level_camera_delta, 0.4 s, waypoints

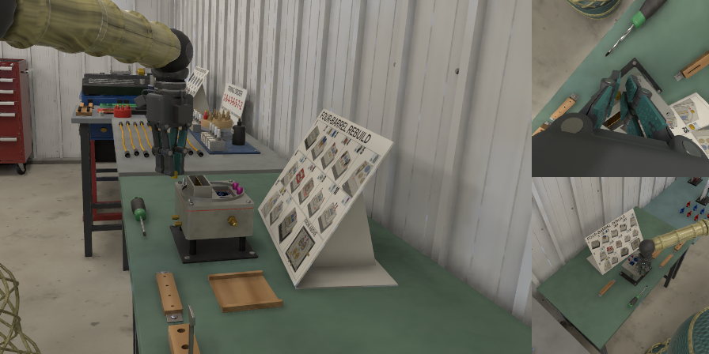R -185 257 1028, 0 100 -1, 68 0 74, 12. Base. Camera 413, 1 26 97, 100 -6 0

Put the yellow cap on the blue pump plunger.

R515503521500500500489 B500500500
